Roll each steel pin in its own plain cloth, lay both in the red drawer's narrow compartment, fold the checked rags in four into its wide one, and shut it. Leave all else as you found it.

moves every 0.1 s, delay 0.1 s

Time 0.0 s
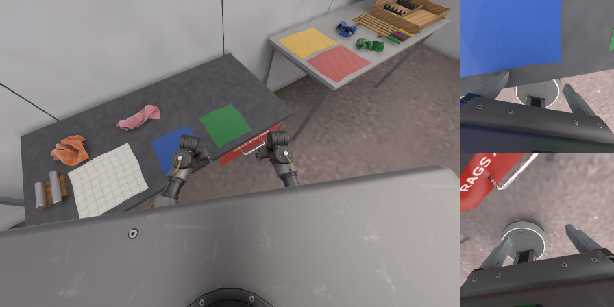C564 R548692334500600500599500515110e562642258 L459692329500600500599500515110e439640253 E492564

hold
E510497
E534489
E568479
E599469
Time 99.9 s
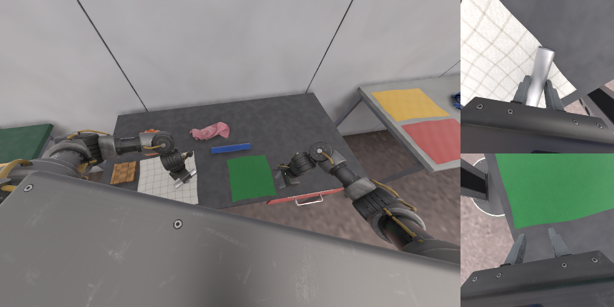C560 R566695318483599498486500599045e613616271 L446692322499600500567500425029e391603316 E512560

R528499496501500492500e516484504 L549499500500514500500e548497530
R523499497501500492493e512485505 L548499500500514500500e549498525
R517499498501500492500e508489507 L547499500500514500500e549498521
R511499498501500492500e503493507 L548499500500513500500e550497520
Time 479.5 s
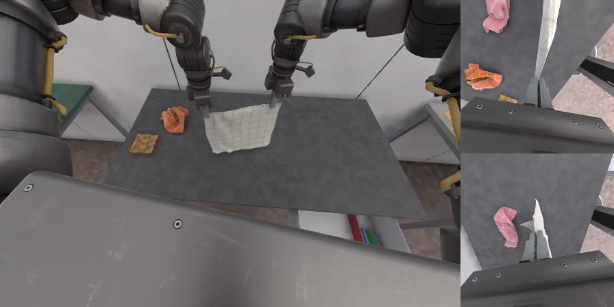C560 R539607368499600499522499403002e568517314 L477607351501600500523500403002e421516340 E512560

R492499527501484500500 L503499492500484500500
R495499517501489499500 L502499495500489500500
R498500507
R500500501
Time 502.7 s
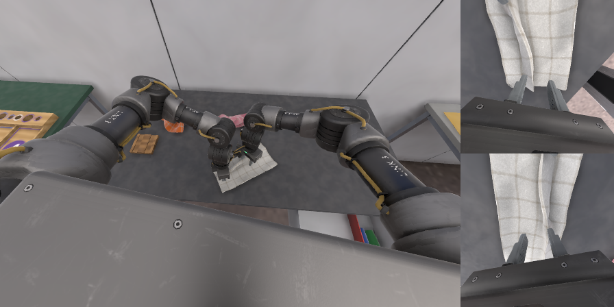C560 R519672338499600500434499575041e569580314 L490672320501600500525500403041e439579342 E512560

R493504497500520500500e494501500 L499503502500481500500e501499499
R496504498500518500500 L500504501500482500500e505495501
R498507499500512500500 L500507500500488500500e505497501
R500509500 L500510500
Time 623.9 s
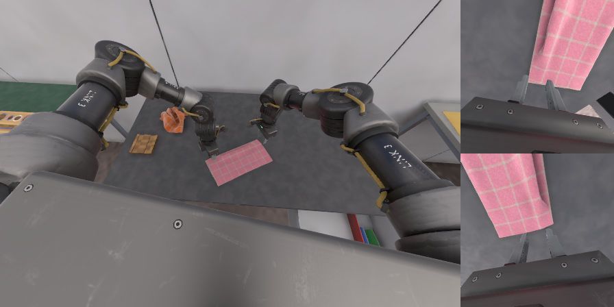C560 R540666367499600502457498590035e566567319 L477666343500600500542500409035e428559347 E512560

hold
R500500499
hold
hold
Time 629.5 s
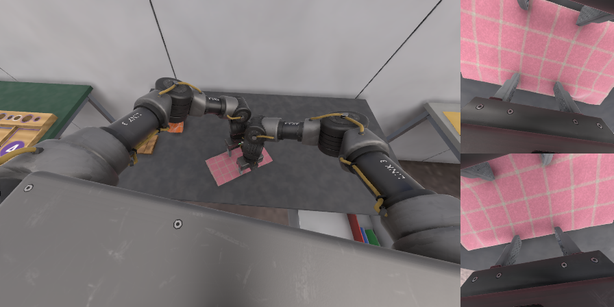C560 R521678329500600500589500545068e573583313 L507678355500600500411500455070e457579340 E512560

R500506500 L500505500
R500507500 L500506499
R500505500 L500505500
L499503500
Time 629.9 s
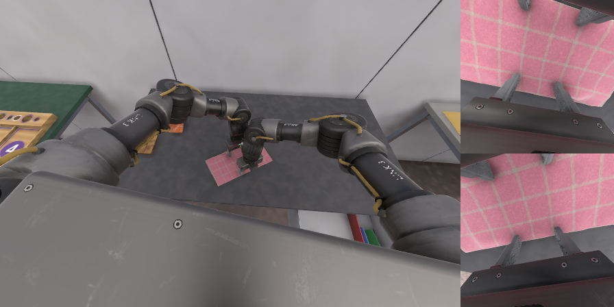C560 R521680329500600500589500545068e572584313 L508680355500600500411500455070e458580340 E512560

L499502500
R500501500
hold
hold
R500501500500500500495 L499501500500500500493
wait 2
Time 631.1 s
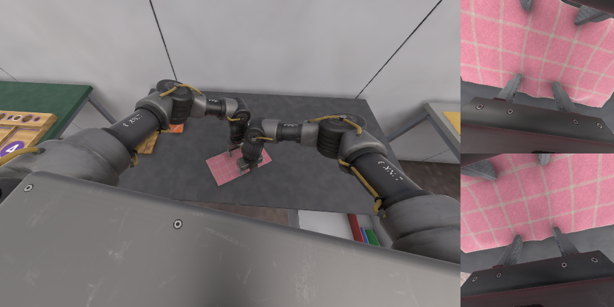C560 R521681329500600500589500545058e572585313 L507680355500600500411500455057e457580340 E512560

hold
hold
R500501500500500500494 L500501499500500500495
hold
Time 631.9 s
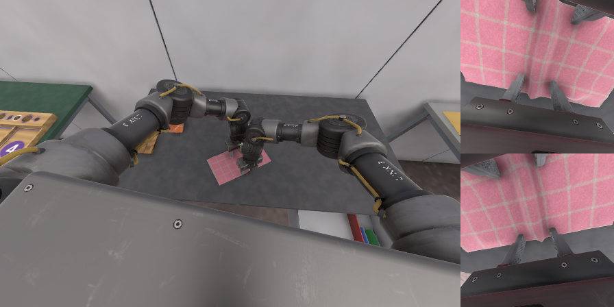C560 R521681329500600500589500545046e572585313 L507680355500600500411500455045e457580340 E512560

hold
hold
R500501500500500500494 L500501500499500500495
hold
hold
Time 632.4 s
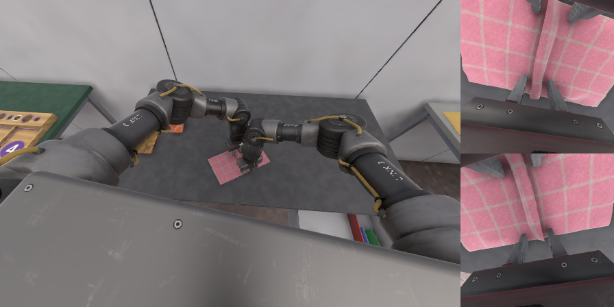C560 R521681329500600501589500545040e572585313 L508680355500600500411500455040e457580340 E512560

hold
R501501500500500500494 L500501500500500500494
hold
hold
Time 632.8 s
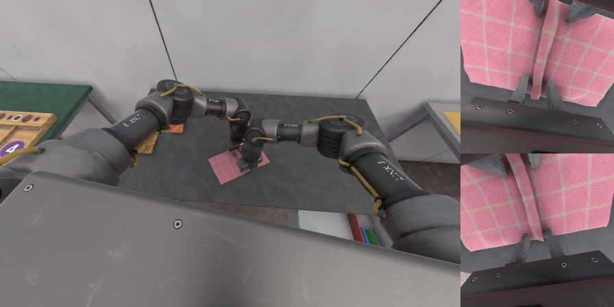C560 R521681329500600501589500545034e573585313 L508680355500600500411500455034e458580340 E512560

hold
R500501501499500500494 L499501499500500500494
hold
hold
R500501500 L500501500
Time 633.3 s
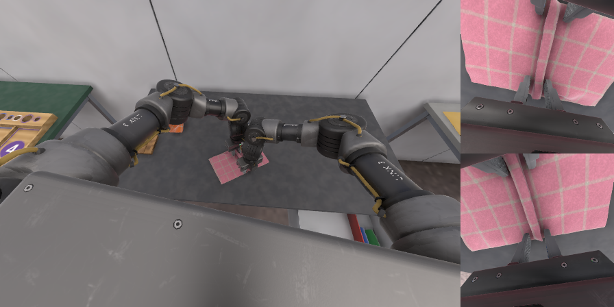C560 R521681329500600500589500545028e572585313 L507680355500600500411500455028e457580340 E512560

R500501500500500500494 L500502500500500500494
hold
R500501500500500500494 L500501500500500500494
hold
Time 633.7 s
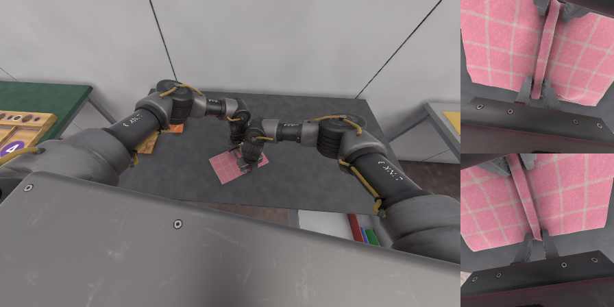C560 R521681329500600500589500545017e572585313 L507680355500600500411500455017e457580340 E512560

R500501500500500500494 L499501500500500500493
hold
hold
hold
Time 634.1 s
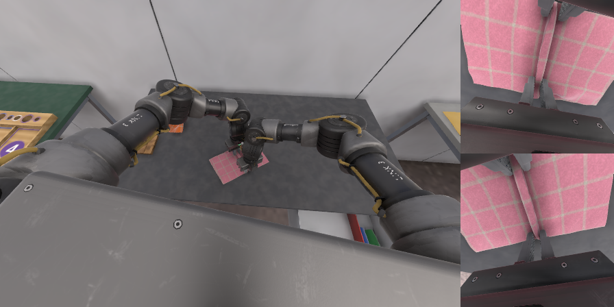C560 R521681329500600500589500545013e572585313 L507680355501600500411501455013e457580340 E512560

R500501500500500500493 L500502500500500500493
R500501500500500500493 L500502500500500500493
R500501500500500500503 L500501500500500501496
hold
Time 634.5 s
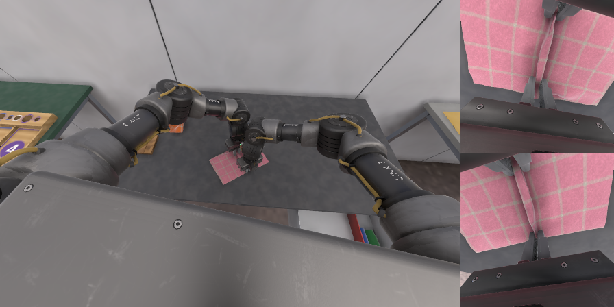C560 R521680330500600500589500545004e572585313 L508680355501600501411501455011e457580340 E512560

R501501499500500500495 L499502500499500500495
hold
hold
R500501500
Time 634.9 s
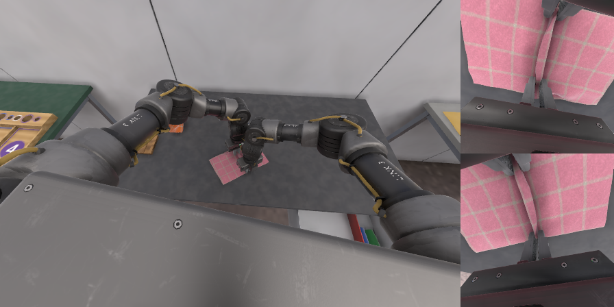C560 R521680329499600501589500545006e573585313 L508680355501600500411501455010e457580340 E512560

hold
hold
hold
hold
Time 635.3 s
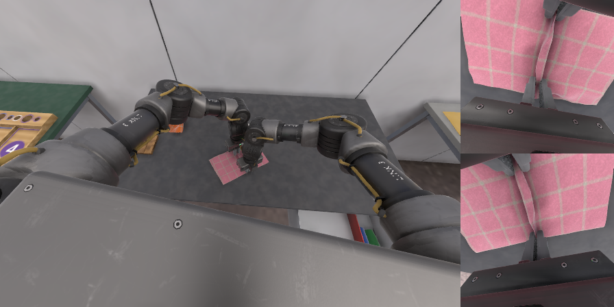C560 R521680329499600501589500545003e573585313 L508680355501600500411501455010e457580340 E512560

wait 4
R501496500 L499497501
R501491500 L499492501
R500487500 L499488501
R500487499 L500487501
R500487499 L500486501
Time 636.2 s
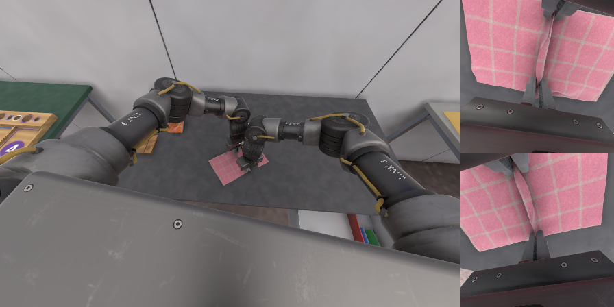C560 R521677329499600501589500545003e574582313 L507677354500600499411500455009e456578340 E512560

R500488499 L500487501
R501491500 L500491501
hold
hold
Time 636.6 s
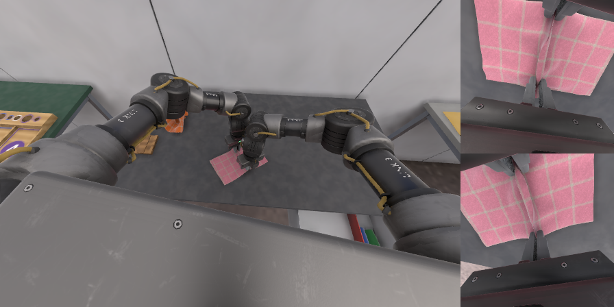C560 R521673329500600501589500545003e574580314 L508673354500600499411500455009e455576341 E512560

hold
R499483499e498480507 L499482500
R499466499500499500500e499465511 L499466500501499500500
R500456500e501454512 L500455501501498500500
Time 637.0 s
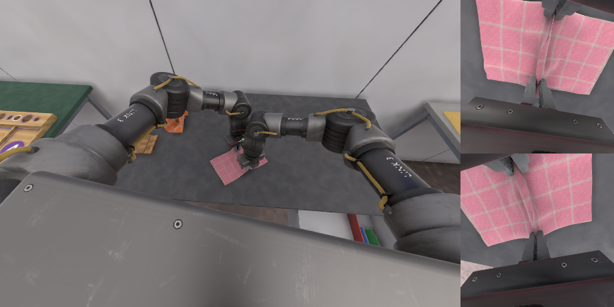C560 R520669329499600501589500545003e574574316 L507669354500600500411500455009e453572343 E512560

R501457499499498500500e501456509 L500456500500498500500e496467508
R502456502499495500500e500452507 L499455502499495501500e497459507
R504456505499492500500e501453505 L497455503500492501500e497453506
R505460509499490500500e502461502 L496459504500489500500e494460505
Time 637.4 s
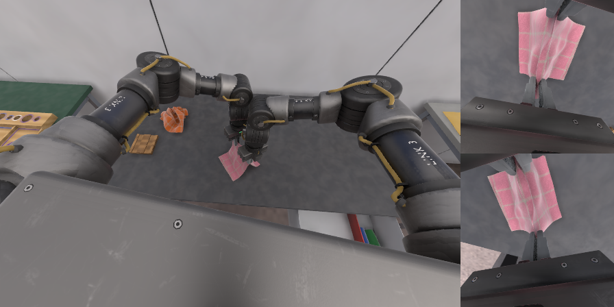C560 R521652330499600501587500549003e575556319 L507652355500600500413500451009e452558346 E512560

R506466511499489499500e503465501 L495464505500489500500e493476503
R507475513500487499500e503473500 L497475506499487500500
R509484514500485500500e503479499 L499483506499485500500e498491501
R511490515500483500500 L502489506500483500500e503487500
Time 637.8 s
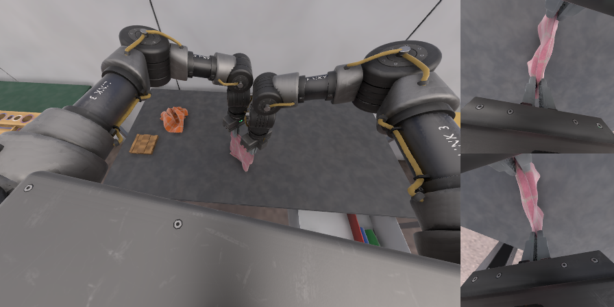C560 R523640335500600500578500563003e577545319 L506640357501600500422501437009e450551346 E512560

R513491516500483500500 L504490505500483501500
R515492516500483500500 L505491505500484501500e508484499
R517492517500484500500 L505492504500484500500e508484498
R518494518500484500500 L507494505500484500500e512484497
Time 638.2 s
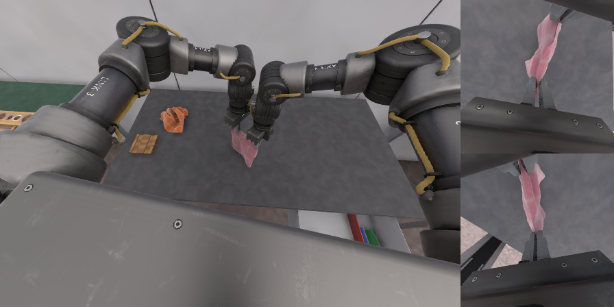C560 R528637341500600500562500579003e579540318 L507636359500600500438500422009e452545346 E512560

R519495520500483500500 L508495505500483500500e512488497
R520497521500483500500 L510496506500483500500e513493497
R521498520500485500500 L510498504500485500500
R515499513501490500500 L507499503500490500500
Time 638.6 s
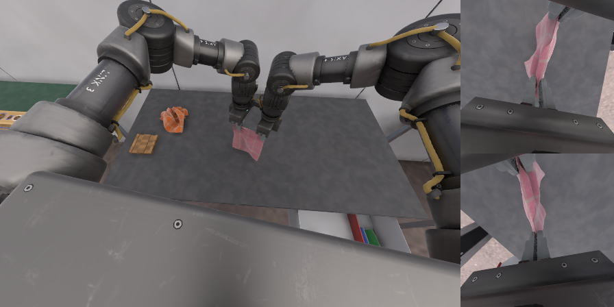C560 R536635348500600500543501590003e582538318 L511635361500600500457500410009e457542345 E512560

hold
R501500500
R500500499500500499500
hold
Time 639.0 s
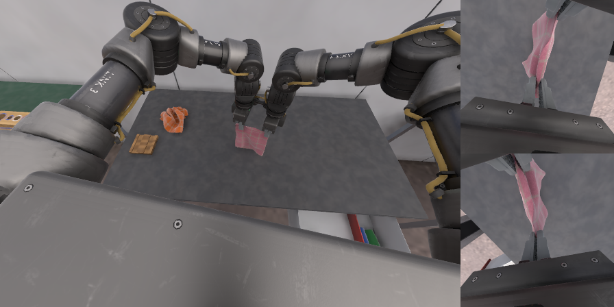C560 R538635351499600500537500593003e582537317 L512635361500600500463500407009e458542344 E512560

hold
hold
hold
R500500499
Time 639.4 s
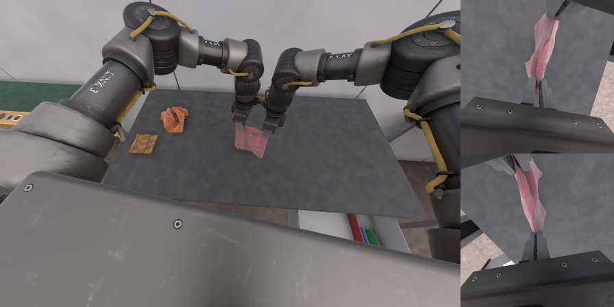C560 R538635351500600500537500593003e582537317 L512635361500600500463500407009e458542344 E512560

B500500494
B500500486
B500500477
L502500500 B500500469
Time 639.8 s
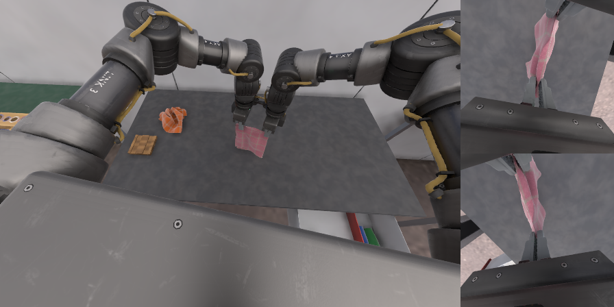C560 R539635351500600500537500593003e584537316 L512635361501600500463500407009e460542345 E512560

B500500460
R502500498 L501500499 B500500453
B500500446
R501500499 B500500440
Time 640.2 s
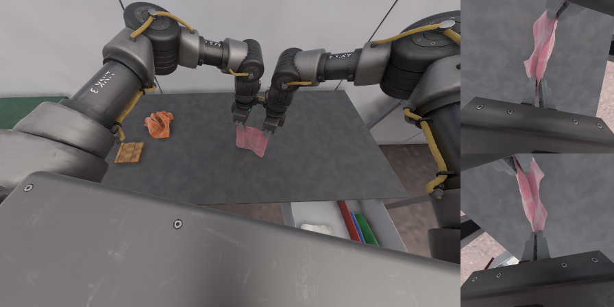C560 R539635351500600500537500593003e584537315 L512635361500600500463500407009e461542345 E512560

B500500434
R502500499 L501500500 B500500429
B500500424
B500500422
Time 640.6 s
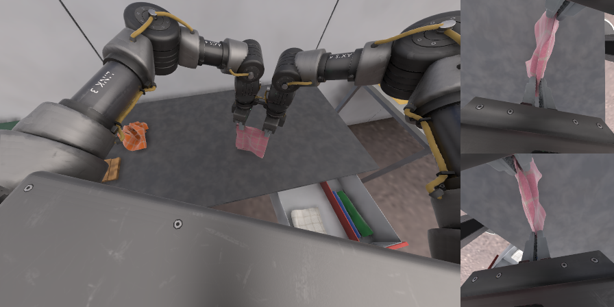C560 R539635351500600500537500593003e585537315 L513635361500600500463500407009e462543345 E512560

L500499499 B500500418
B500500416
R501500499 B500500415
B500500415
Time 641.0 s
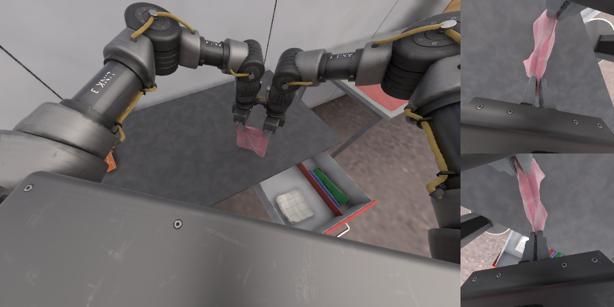C560 R539635351500600500537500593003e586537314 L513635361500600500463500407009e462543345 E512560

B500500416
B500500417
B500500419
B500500422
